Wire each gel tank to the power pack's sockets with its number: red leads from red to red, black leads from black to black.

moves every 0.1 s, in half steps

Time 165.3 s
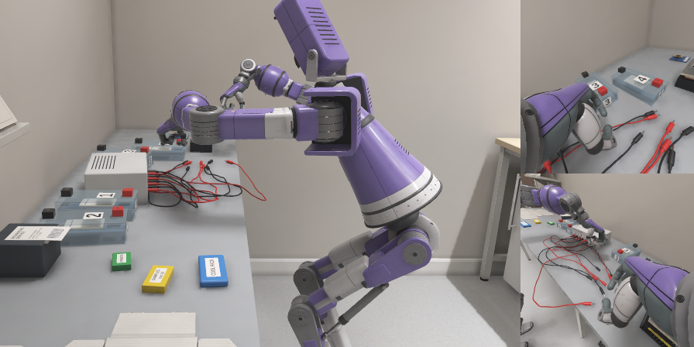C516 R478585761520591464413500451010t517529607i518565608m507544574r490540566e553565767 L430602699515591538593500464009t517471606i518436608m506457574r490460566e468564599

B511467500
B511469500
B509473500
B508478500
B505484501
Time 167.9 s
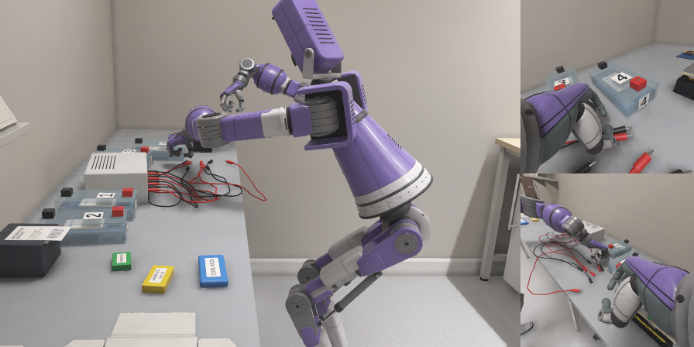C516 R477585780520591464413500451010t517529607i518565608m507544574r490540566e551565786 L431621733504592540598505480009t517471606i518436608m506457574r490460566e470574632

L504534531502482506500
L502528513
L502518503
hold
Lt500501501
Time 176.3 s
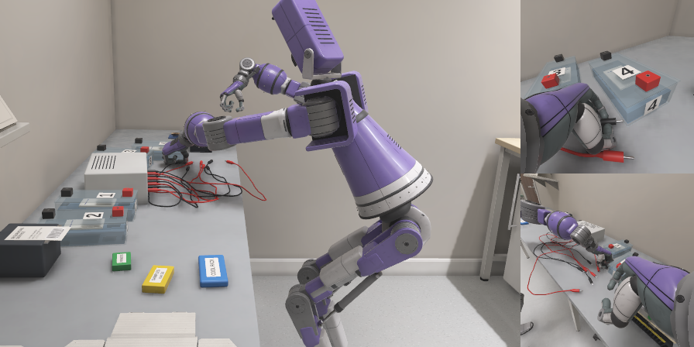C516 R477585779520591464413500451010t517529607i518565608m507544574r490540566e551565786 L425629735505591540599500490005t518470606i519443607m506457574r490460566e474578642

L503500501500500500500t500491497i501506497m500500497r500500497
L505486497t501486495i502510494e494486492
L510470491t501485493i502512493m500500497r500500497
L527452489498500501500t501487494i502510495m500500497r500500497
L548446492497502502500t500492496i500506497m500500497r500500497
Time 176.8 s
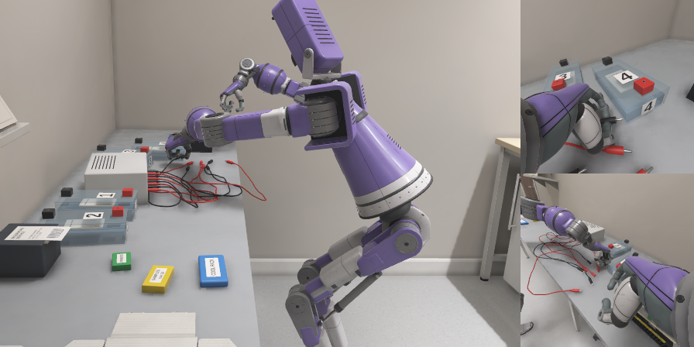C516 R477585779520591464413500451010t517529607i518565608m507544574r490540566e551565786 L429622734504592540599500490000t517465606i521445607m506456570r490460562e472575639

L572448500497502502500t501494497i498504498m500500497
L592456503495502503500t501493496i499506496m500500497r500500497e493476490
L605464506495504503500t501491495i501508495m500500497e497476502
L608474507492504503500t501490495i502510495m500500497r500499497e501482512
L612480504492504503500t501489494i502511494m500500497e503488519
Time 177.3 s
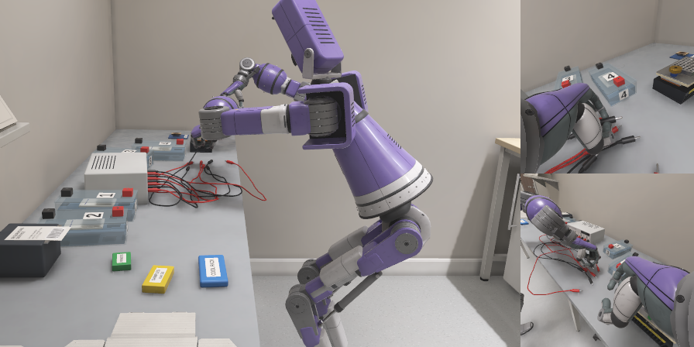C516 R477585779520591464413500451010t517529607i518565608m507544574r490540566e551565786 L451612734502593537599503487000t518465606i519444607m506456566r490459558e470569637

L614486501492506503500t501488493i503512493r500499498e505490525
L612490494491506504500m500499498r500499499e507490529
L612492487489506505500t501486493i500512493e510492532
L610490477490506507500i503513493r500499499e510488532
L600486462488508508500
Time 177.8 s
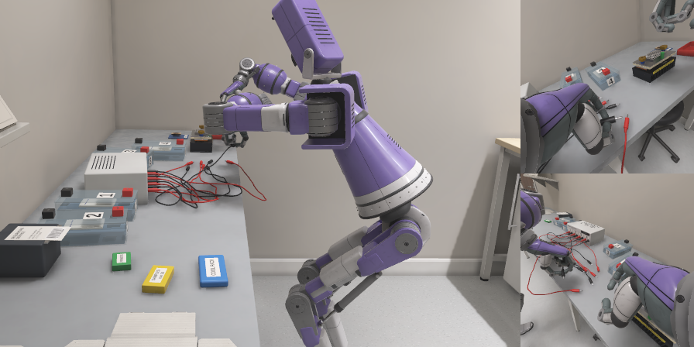C516 R477585779520591464413500451010t517529607i518565608m507544574r490540566e551565786 L483609730498596529598508482000t517465606i519445607m506455563r490458556e472567644

L560478435482510510500
L518468416479510512500
L484464405477512513500e479438437
L464464404477512513500e482422423
L455466405477512513500e487434412
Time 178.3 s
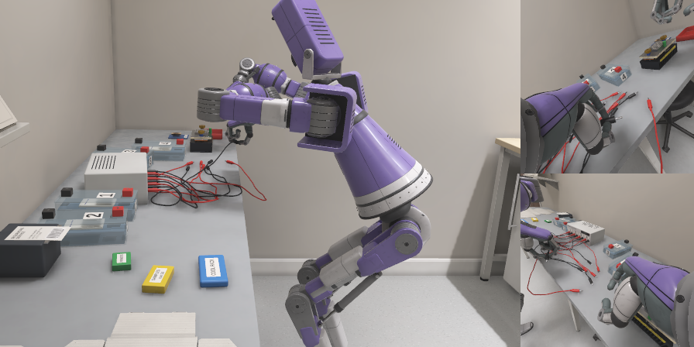C516 R477585779520591464413500451010t517529607i518565608m507544574r490540566e551565786 L482601707488598513594515470000t517465606i519445607m506455563r490457556e469555634

L453468406477512513500t500488494i502512493r500499500e491452405
Re500498500 L453470409480512513500t501487493i503513492e500460403
L453472409480512513500t500491495i502509494e504466403
L452474407478512515500t500492496i500507496m500499499e514468399
L452474407478512515500t500491496i501509495
